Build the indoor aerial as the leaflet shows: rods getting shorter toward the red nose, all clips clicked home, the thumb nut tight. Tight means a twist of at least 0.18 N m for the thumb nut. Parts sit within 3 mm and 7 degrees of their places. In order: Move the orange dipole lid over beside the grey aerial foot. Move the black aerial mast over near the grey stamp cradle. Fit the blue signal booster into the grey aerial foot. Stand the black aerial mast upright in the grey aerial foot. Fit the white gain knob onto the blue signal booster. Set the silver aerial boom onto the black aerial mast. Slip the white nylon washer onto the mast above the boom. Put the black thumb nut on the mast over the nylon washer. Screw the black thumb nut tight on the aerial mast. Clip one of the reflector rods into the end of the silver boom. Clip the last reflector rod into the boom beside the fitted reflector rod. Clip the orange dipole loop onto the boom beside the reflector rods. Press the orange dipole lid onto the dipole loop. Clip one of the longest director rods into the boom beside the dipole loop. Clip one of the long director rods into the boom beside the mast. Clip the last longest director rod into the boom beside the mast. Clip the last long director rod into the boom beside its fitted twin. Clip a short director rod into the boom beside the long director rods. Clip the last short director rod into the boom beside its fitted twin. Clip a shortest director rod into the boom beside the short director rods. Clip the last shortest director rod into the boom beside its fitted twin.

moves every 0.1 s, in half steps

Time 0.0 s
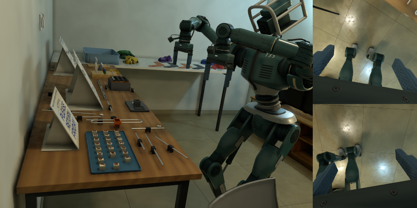C518 R543566635499600501446499584110e571506705 L571564538499600500445499584110e637523504

hold
hold
R503500497497502497500
R507500494492506494500
R510500491485510492500e506508513
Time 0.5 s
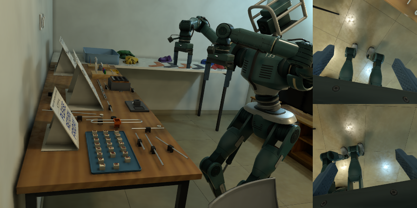C518 R544566634502600497449504586110e571507706 L571564538499600500445499584110e637523504

R513500486480514487500e511508518
R517498478474518483500e512512519
R517492472469524478500e511520524
R517486466461528474500e511528530
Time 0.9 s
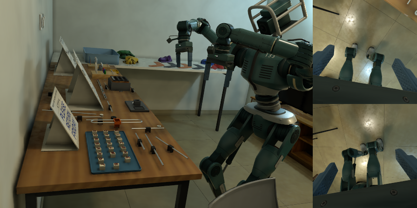C518 R547564630513596475464528589110e573510710 L571564538499600500445499584110e637523504

R517478460456532469500e511532530
R514468454452534464500e513534532
R506456450449538461500e511542532
R497446449443542456500e511548532
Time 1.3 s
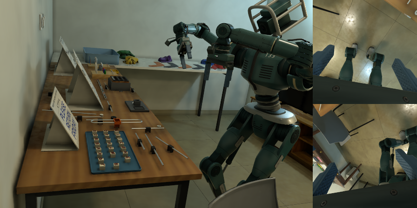C518 R549558621524579444493559580110e576517716 L571564538499600500445499584110e637523504

R488434451439544449500e508554529
R474424455438544443500e505558526
R459416460438546437500e499564519
R443416469440546430500e496568514
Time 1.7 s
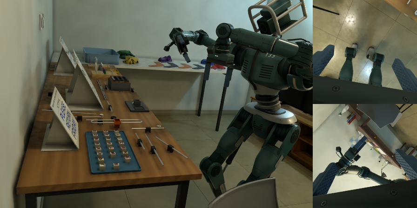C518 R544543612522535409543580542110e577529722 L571564538499600500445499584110e637523504

R429420479440544424500e492568507
R417432487442540417500e485570500
R407450490446536409500e479570492
R400472487451530404500e474566483 Le500500500
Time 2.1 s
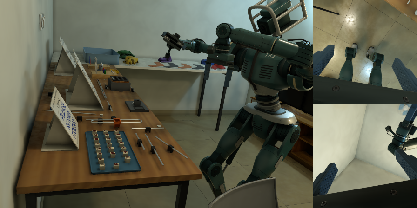C518 R525528609495483402592537489110e574543722 L571564538499600500445499584110e637523504

R397498484458526400500e470560475
R401522475466522397500e466550468
R405552467475518393500e464542463
R415572460483516391500e463530461
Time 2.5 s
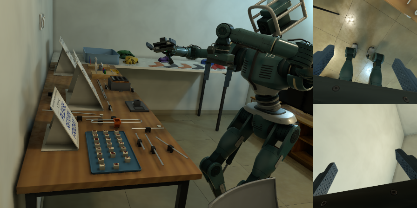C518 R506533605466475409592469474110e567554716 L571564538499600500445499584110e637523504

R427590459491514390500
R445604460500512392500e465506460
R459612468506512392500e469492465
R479612477511512395500e471486467
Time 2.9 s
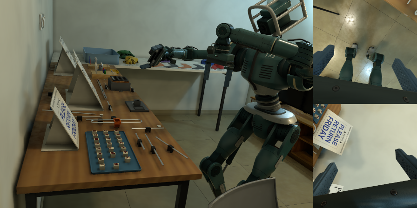C518 R493553597449507414539413470110e560556707 L571564538499600500445499584110e637523504

R504610484516510397500e478486473
R521598492519510403500e477480471
R539586497521508408500e481474477
R553572503521506415500e483474478
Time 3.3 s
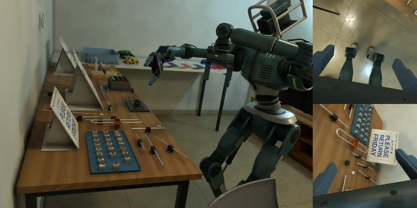C518 R498576595467553422464416458110e555552702 L571564538499600500445499584110e637523504

R561554509523506420500e483470478
R566538512524504426500e486470481
R565524514525504434500e486472481
R563512517522502441500e491472482 Le498498501
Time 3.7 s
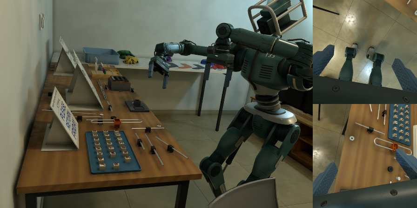C518 R512584597498574432428452450110e553546697 L571564538499600500445499584110e637523504

R560502520520500446500e493472483
R556492519518500453500e494474487
R549488517515500460500e494480487
R540486515515500466500e498480492
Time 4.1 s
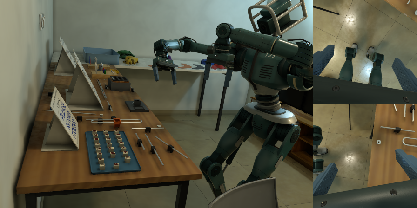C518 R523582600523577441417484447110e551541695 L571564538499600500445499584110e637523504

R532486516513500473500e498482492
R524486512509498481500e498486494
R517490510506498486500e499492496
R512494505504500491500
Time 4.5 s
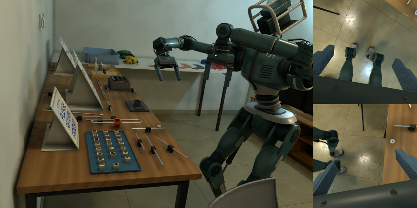C518 R528580603534577446416499445110e551538694 L571564538499600500445499584110e637523504

hold
hold
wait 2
B501498499
B503495498
